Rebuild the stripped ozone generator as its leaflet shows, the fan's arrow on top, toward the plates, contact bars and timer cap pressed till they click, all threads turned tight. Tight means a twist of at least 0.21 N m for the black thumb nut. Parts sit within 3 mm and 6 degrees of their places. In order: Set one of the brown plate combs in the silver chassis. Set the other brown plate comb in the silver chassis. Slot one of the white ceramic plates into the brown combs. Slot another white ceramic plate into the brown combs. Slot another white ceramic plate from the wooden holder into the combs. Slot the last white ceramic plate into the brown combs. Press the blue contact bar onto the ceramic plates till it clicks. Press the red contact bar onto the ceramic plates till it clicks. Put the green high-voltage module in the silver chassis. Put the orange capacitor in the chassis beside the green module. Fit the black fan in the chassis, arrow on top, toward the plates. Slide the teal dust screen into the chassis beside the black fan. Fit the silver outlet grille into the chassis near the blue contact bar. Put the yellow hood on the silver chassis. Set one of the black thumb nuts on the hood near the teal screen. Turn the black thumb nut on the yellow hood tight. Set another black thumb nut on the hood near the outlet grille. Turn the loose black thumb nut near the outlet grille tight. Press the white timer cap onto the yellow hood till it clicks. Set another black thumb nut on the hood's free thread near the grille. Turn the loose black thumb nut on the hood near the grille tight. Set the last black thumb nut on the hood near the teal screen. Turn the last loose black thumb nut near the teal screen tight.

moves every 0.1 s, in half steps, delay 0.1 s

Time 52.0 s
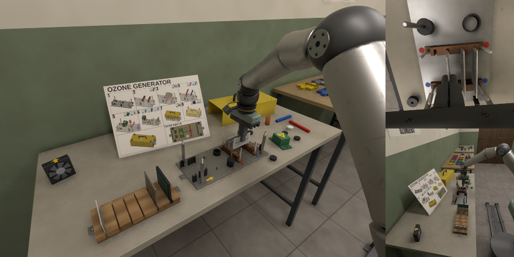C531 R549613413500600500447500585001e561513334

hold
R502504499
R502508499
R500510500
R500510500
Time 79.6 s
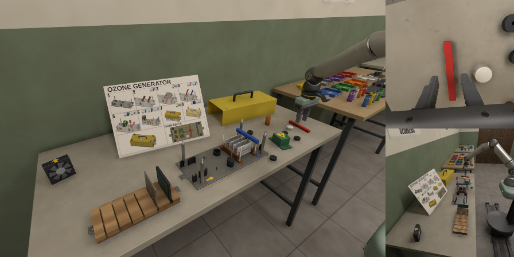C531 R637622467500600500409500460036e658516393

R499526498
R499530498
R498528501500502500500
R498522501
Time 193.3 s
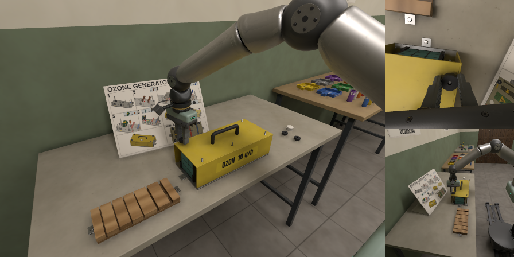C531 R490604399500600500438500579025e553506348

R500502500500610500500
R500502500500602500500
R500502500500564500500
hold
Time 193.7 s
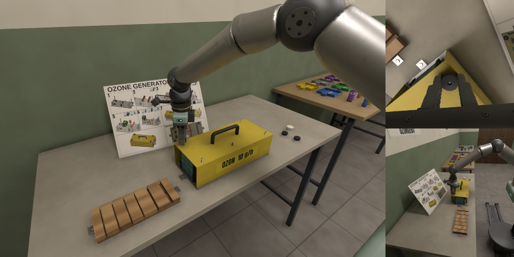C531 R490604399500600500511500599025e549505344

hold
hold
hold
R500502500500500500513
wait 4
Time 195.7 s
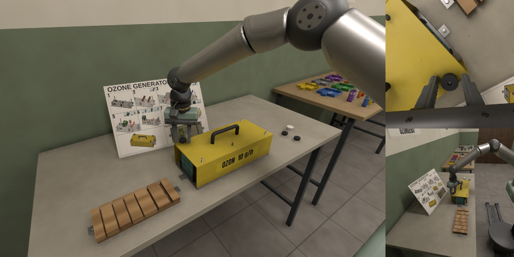C531 R490604399500600500400500499038e557506352

R500500500499390498500
R500500500499390498500
R500502500500390500500e521512527
R500500500500390500500
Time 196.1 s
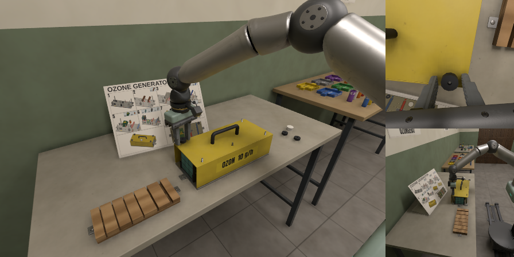C531 R490604399500600500434501425038e561508357

R500500500500390500500
R500502500500390500500
R501500502500390500500
R500500500500390500500
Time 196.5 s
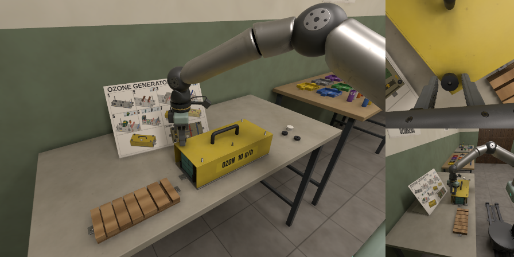C531 R490604399500600501513501401038e565511362

R499500498500390500500
R500500500500390500500e518520522
R500500500500390500500
R501502502500390500500
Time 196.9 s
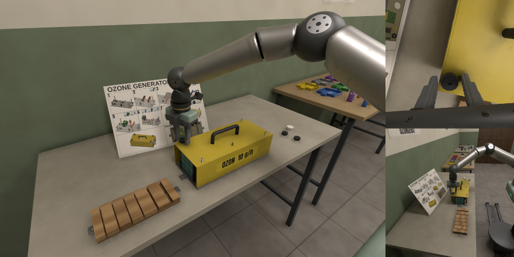C531 R490604399500600500583500444038e568514366

R500500500500390500500
R500500500500390500500
R500500500500390500500e512522517
R500500500500398500500
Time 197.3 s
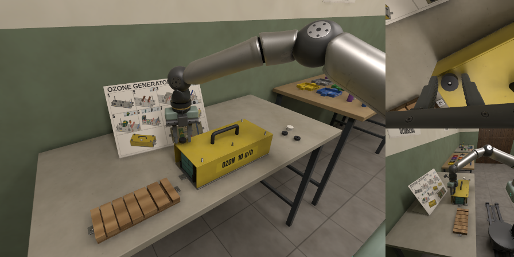C531 R490604399500600500597500525038e571518369

R500500500500438500500
R499500498500478500462
hold
hold
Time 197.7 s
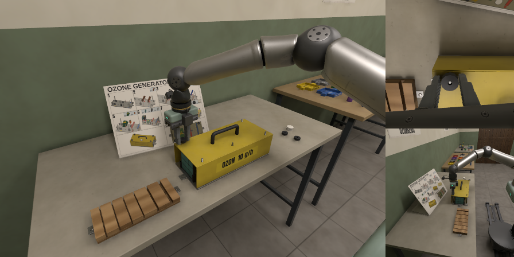C531 R490604399500600500580500560025e573521371

hold
R500500500500510500500
R500500500500548500500
R500500500500588500500
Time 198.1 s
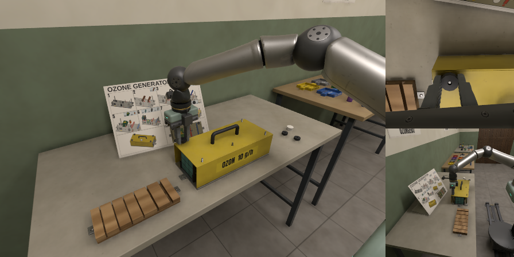C531 R490604399500600500585500553025e573521371

R500500500500606500500e492486490
R500500500500610500500
R500500500500610500500
R500502500500610500500
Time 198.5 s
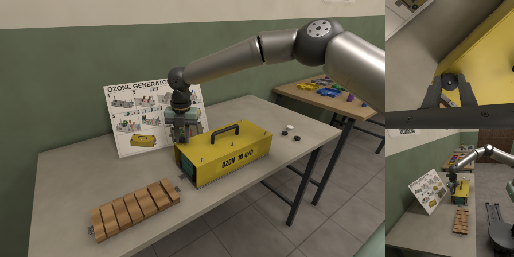C531 R490604399500600500597500476025e571517369

R500502500500610500500
R500502500500610500500
R500502500500610500500
R500502500500612500500e486488484
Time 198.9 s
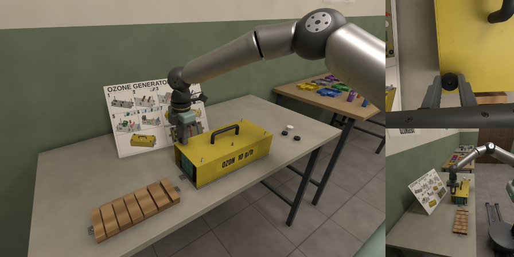C531 R490604399500600500547500412025e567513365

R500502500500610500500
R500502500500610500500
R500502500500610500500
R500502500500610500500
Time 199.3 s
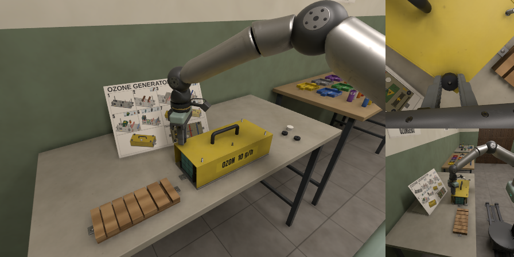C531 R490604399500600500464500407025e564510360

R500502500499610498500e484494484
R500502500499610498500
R500502500500610500500
R500502500500610500500
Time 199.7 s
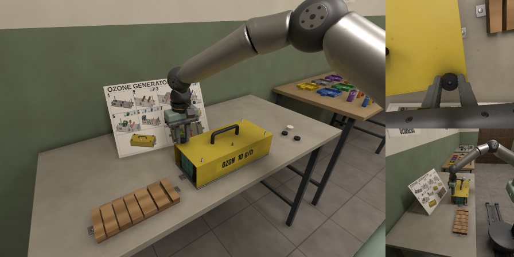C531 R490604399500600500406500465025e560508356

R500502500500610500500
R500502500500610500500
R500502500500610500500
R500502500500610500500
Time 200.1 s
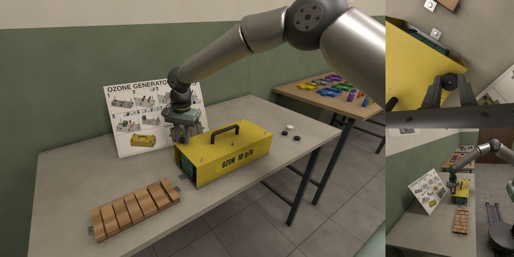C531 R490604399500600500412500547025e555506351

R500502500500610500500e484500482
R500502500500610500500
R500502500500610500500
R500502500500602500500
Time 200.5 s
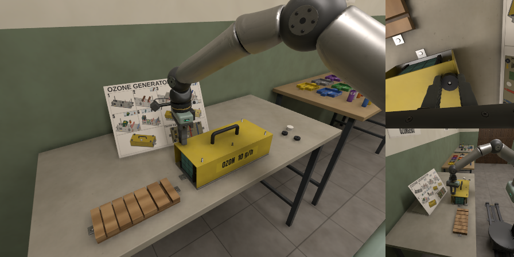C531 R490604399500600500476500597025e551506346

R500502500500562500500
R500502500500522500500
hold
hold
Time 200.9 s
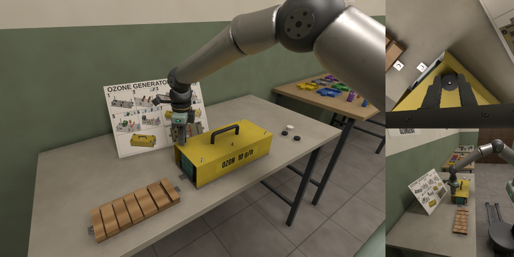C531 R490604399500600500515500599025e549506343

hold
R500502500500498500513
hold
hold
hold
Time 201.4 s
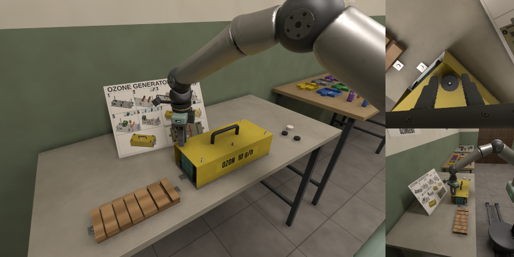C531 R490605399500600500515500599038e549506343

R500498500500492500500
R500500500500454500500
R500500500500412500500
R500500500500394500500
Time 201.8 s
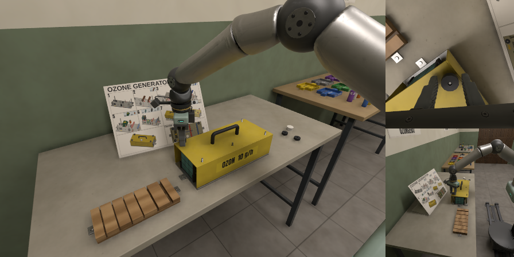C531 R490605399500600500490500599038e549506344

R500500500500390500500e522502528
R500500500500390500500
R501500502500390500500
R500500500500390500500
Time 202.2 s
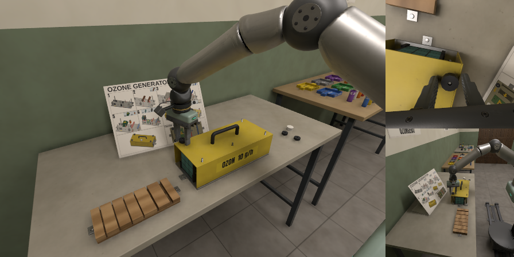C531 R490605399500600500419500559038e554506349

R500500500500390500500
R500500500500390500500
R500500500500390500500
R500500500500390500500
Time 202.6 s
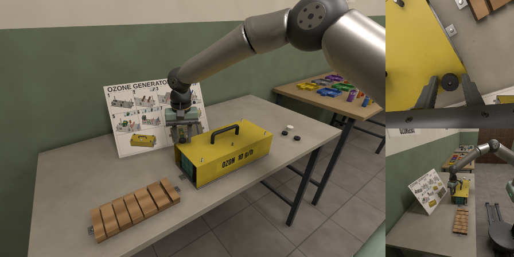C531 R490604399500600500402500478038e558507354

R500500500499390498500e521514527
R500500500499390498500
R501500502500390500500
R500500500500390500500
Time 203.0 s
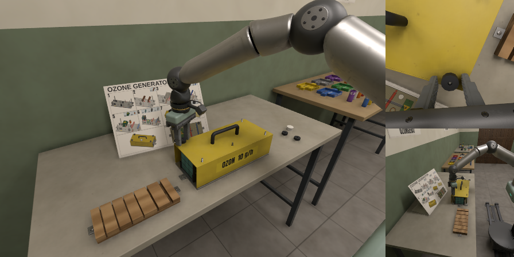C531 R490604399500600500452500412038e562509359

R500500500500390500500
R500500500500390500500
R500502500500392500500
R500502500500390500500e518520522
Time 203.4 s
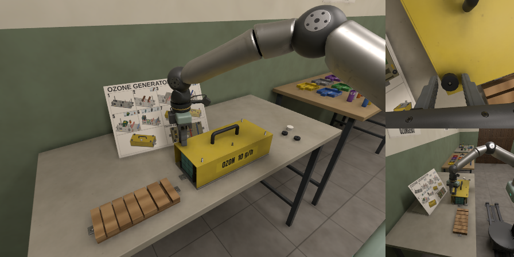C531 R490604399500600500534500406038e566512363

R500500500500390500500
R500500500500390500500
R498500501500390500500
R500500500500390500500
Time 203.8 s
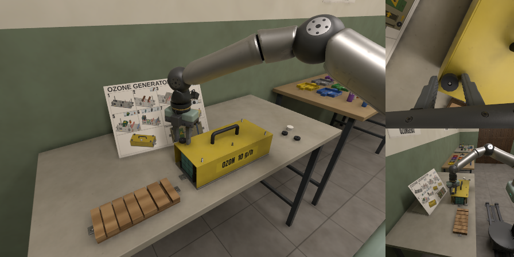C531 R490604399500600500593500463038e569516367

R500500500500390500500
R499500498500390500500e515522518
R500500500500398500500
R501500502500438500500
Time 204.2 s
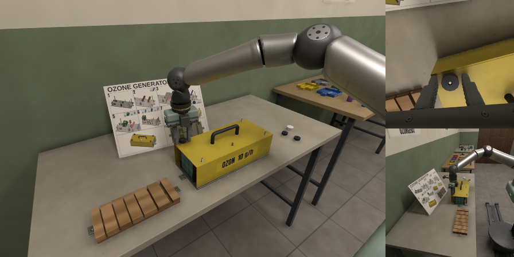C531 R490604399500600500590500544038e572520371

R500500500500478500462
hold
R500500500
hold
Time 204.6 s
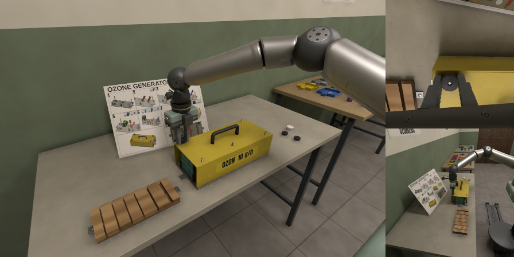C531 R490604399500600500580500560025e573521372

R500500500500508500500
R500500500500546500500
R500500500500586500500
R500500500500602500500
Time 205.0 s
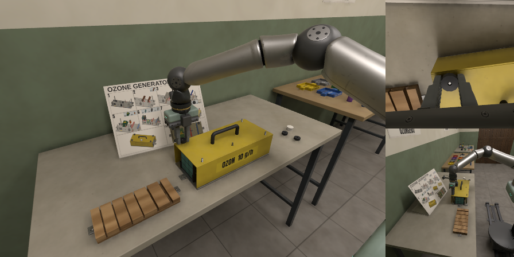C531 R490604399500600500592500539025e572520371

R500500500500604500500e492488490
R500500500500604500500
R500500500500604500500
R500500500500604500500
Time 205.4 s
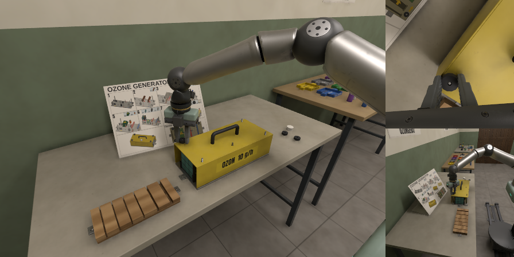C531 R490604399500600500592500461025e570517368

R500500500500604500500
R500500500500604500500
R500500500500606500500
R500500500500606500500e487488485
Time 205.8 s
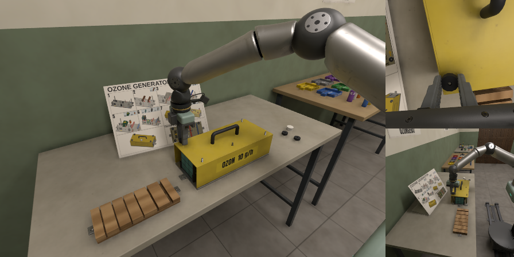C531 R490605399500600500536500407025e567513364

R500500500500604500500
R500502500500604500500
R500502500500604500500
R500502500500604500500
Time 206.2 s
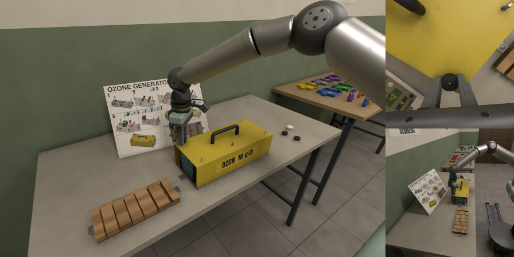C531 R490605399500600500458500409025e564510360

R500502500500606500500
R500502500500606500500
R500502500500604500500e484496484
R500502500499604498500
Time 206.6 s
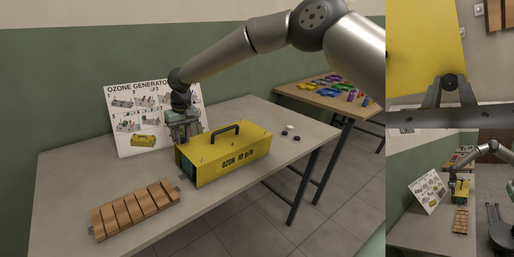C531 R490605399500600500406500467025e559507355

R500502500499600498500
R500502500500564500500
R500502500500524500500
hold
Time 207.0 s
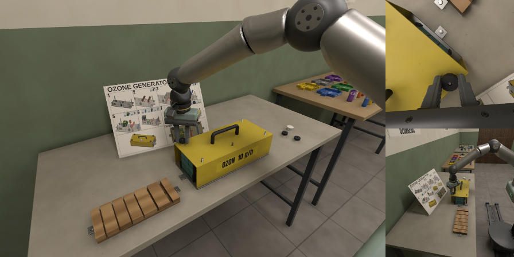C531 R490605399500600500402500521025e556507352

hold
R501502502500504500515
hold
hold
hold
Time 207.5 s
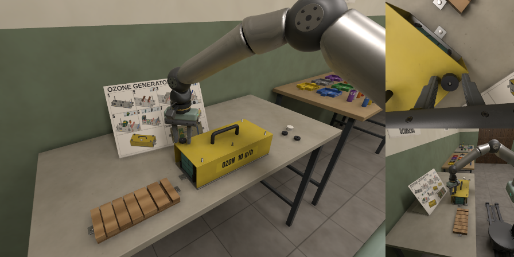C531 R490605399500600500403500523040e556507352

hold
R500498500
hold
hold
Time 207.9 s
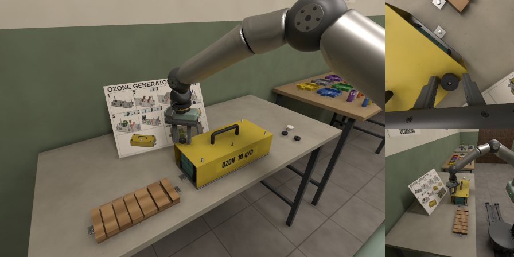C531 R490605399500600500403500523040e556507352

hold
R500484500
R505466503500496500500
R530458520500474500500
R559464539500448500500
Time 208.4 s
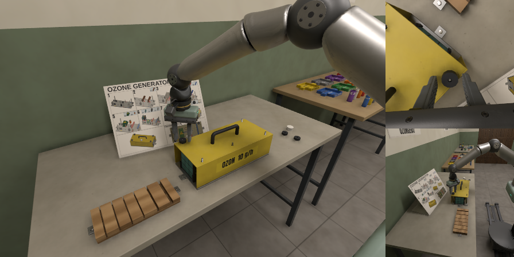C531 R490601400500600500403500522040e557505351

R579476554500434500500
R587488558500426500503
R587494559500422500500e570494540
R590498561500422500500e570500540
